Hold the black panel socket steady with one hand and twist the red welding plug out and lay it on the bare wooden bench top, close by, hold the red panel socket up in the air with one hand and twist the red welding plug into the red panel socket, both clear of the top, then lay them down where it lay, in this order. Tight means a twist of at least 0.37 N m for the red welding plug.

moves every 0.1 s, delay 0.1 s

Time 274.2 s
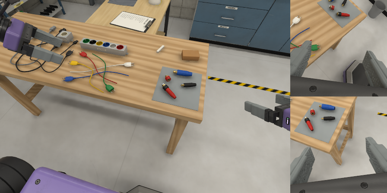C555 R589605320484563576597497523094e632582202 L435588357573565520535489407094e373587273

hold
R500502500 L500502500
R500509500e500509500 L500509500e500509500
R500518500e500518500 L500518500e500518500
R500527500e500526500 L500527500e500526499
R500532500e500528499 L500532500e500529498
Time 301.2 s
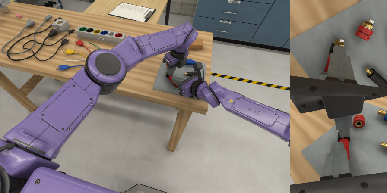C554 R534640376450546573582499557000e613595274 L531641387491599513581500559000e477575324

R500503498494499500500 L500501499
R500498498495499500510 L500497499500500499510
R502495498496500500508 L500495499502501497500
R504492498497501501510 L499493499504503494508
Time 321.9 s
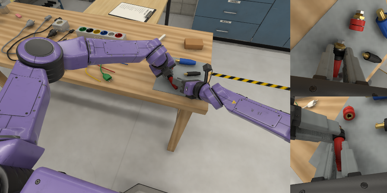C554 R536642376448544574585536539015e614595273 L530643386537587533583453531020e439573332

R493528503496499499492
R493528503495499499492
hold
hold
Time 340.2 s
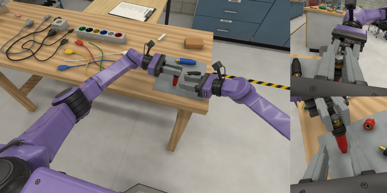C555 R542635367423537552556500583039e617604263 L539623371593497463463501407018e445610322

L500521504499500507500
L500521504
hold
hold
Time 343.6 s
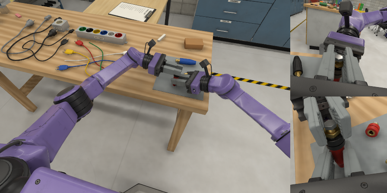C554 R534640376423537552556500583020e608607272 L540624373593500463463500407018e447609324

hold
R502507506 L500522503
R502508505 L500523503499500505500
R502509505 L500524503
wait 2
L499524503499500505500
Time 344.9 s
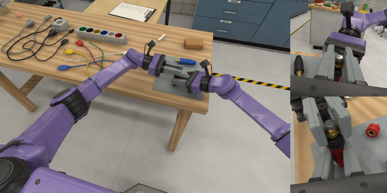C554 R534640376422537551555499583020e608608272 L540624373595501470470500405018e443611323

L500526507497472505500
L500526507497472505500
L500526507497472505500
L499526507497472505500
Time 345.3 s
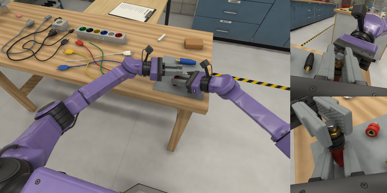C554 R534640376423537552555499583020e608608272 L541624374600501498498501400018e430620316

L499526507497473504500
L498526506496475504500
L498526505496482504500
L499526504496489504500
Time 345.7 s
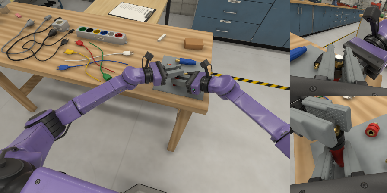C554 R534640376423537552556499583020e608608272 L541624375596501529529501404018e421624310

hold
hold
hold
hold
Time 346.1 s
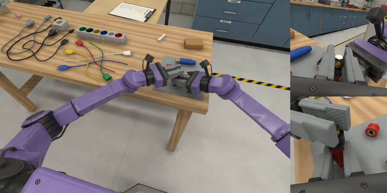C554 R534640376423537552556499583020e608608272 L540624376594501533533501406018e421623310

R501507504499500500519 L500519502497500503500
R501506504 L500511501498500502500
R501503504 L500504500499500501500
R502498502500500500500 L500497500500500500500
R508495496 L500496499
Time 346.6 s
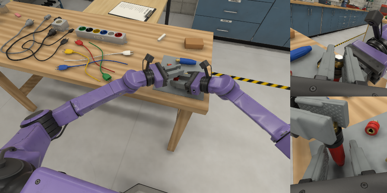C555 R534641375423537552556500583039e608608271 L540623374594501533533500406018e419622309

R515491490 L500494499
R523482482499502501500 L500487499
R526474476497505502500 L500481499
R523469476492512504500 L500476502497500501500
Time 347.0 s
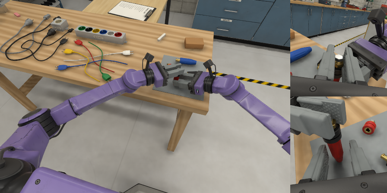C555 R537638372423537552556500583039e612606267 L540622373594501533533500406018e418621309

R517467479487520506500e533453478 L501476503493500501500
R510467482484523507500e527441486 L500480504489500502500
R506468484485523508500e520432492 L499489503485500503500
R505470485486521508500e513439494 L498495502482500504500
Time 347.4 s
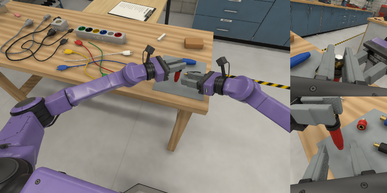C555 R543628366431540561569511571039e622594260 L540615374594504533533495406018e415611315

R504471485486521508500e509455492 L498500502480500504500
R503467484483524508500e508474490 L499501502476500505500
R503462483481529509500e505482491 L499502501472499506500e501466510
R500456485479533510500 L499501501468499507500e508443514
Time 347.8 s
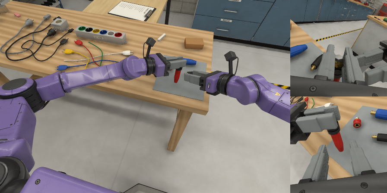C555 R545619361443546568582527551039e626578257 L540614374594514530533477408018e414596320

R497454487478536511500 L498502501466499507500
R492454489478536511500 L497500502464499508500
R489456489477536511500 L497500502463499508500
R487460490477536511500 L497500501464499508500
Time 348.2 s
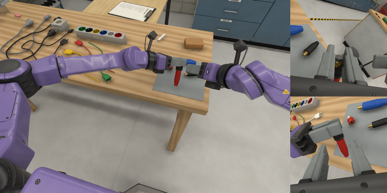C555 R544605356463557573589544511039e625572258 L540615374593530523536449421018e416582324

R487466492477535510500 L499500500464499507500
R486481500481528508500 L499500499465500507500e517488505
R485496508487519505500 L499499499465500507500
R487509513493510503500 L499499499465500507500
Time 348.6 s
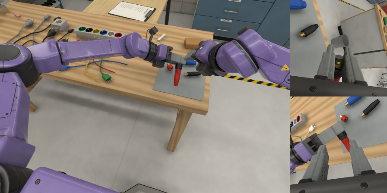C555 R540594354482571568580551468039e618561266 L540615375590544508541426447018e421574326

R491513514 L500499499464500507500
R496511510 L500499498464500507500
L500497498465500507500e527506506
R499503502 L500497498465500507500
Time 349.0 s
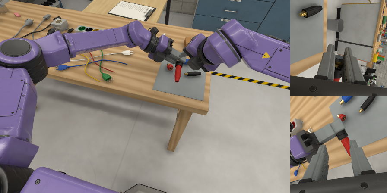C555 R537596358486575565575551458039e612560272 L539614374586550490547415478018e428572327

L499497498465500507500
L499498498464500507500
L499497498466499507500
L500498498474500505500
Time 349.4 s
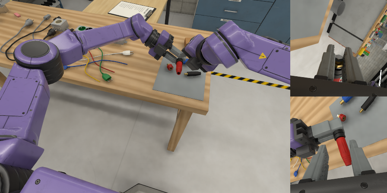C555 R537597358486574565575551458039e612560272 L539613374582549471554417511018e438574329

hold
hold
L500499500
hold
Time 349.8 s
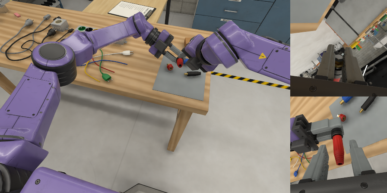C555 R537597358486574565575551458039e612560272 L539613373580545460557424529018e445576329

hold
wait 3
R500499499
R499498497
R499497496
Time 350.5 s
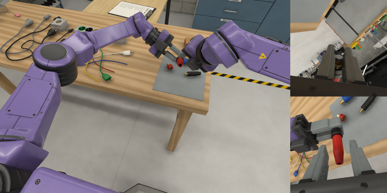C555 R537597358486574565575551458039e612560272 L539613374580545460557424530018e445576329

hold
hold
hold
hold
R498505504
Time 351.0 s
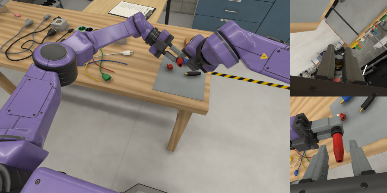C555 R537597357486574565575551458039e612560272 L539613374580545460557424529018e445576329

R496510509
R494516514
R493518516
R494517514501500500500
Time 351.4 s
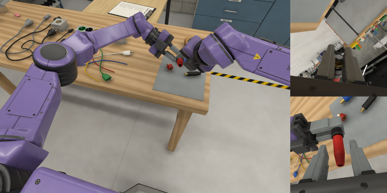C555 R535600360486575565575551458039e611561274 L539613374580545460558424529018e445576329

R496514511
hold
R498504503
hold
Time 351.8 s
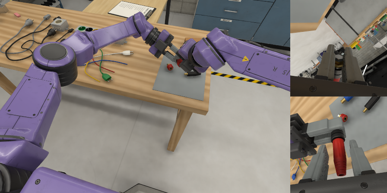C555 R534604364486574566575551458039e608563276 L539613374580545460557424529018e445576329

hold
hold
R501500500500500500460
hold
hold
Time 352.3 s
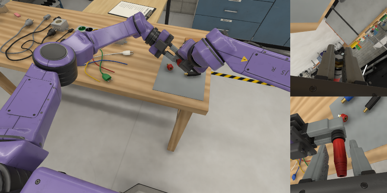C555 R534604364486574566575551458029e608563277 L539613374580545460557424529018e445576329

hold
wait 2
R500499500498495490500
R499499500496489479500
R498499500493481463500
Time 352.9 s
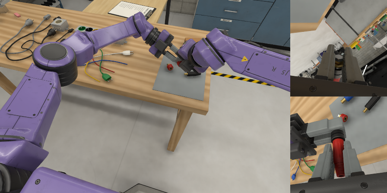C555 R534604364487575565576550459020e608563277 L539613374580545460557424530018e445576329

R497500501491474451500
R497500500489469442500
R497499500488467439500
R498499499489469443500
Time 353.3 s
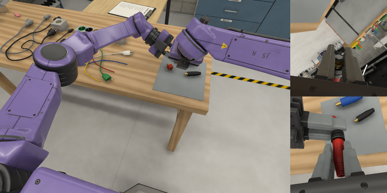C555 R533604364509582557597506478020e595551281 L539613374580545460558424529018e445576329

R499498499491474452500
R499498499494482468500
R500499499497490482500
hold
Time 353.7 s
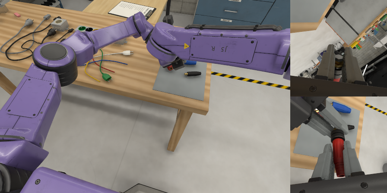C555 R533604364537575555587451508020e577541283 L539613374580545460557424529018e446576329

hold
hold
R499499499500500500500
hold
hold
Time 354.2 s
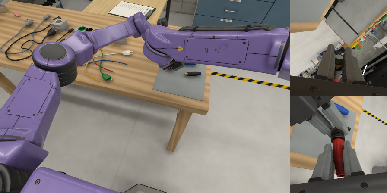C555 R533604364539573556583446512020e575540284 L539613374580545460557424529018e445576329

R499499499499498496500
R499499499499495492500
R499499499498493487500
R499499499497492485500
R499499499497491484500
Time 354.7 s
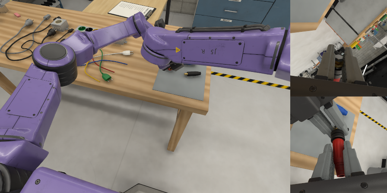C555 R533604364542571556579441516020e573540283 L539613374580545460557424529018e445576329

R499499499497491484500
R499499499497491483500
R499499499497491483500
R499499499497491483500
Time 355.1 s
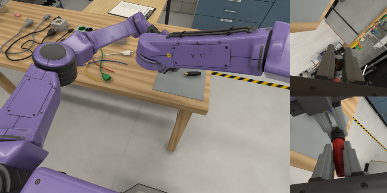C555 R533604364550564558564427526020e566538283 L539613374580545460557424529018e445576329

R499500499497491483500
R500500499497491483500
R500500500496491483500
R500500499496491484500
